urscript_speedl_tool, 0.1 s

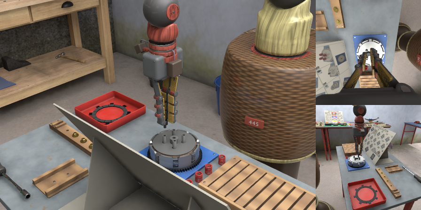R 1 492 823, 0 100 1, 70 -1 71, 13. Camera 620, -2 49 87, 100 3 0

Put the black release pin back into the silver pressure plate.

speedl(in_tool([-0.050, 0.025, 0.058, 0.00, 0.00, 0.00]), a=5)
rq_move(241)
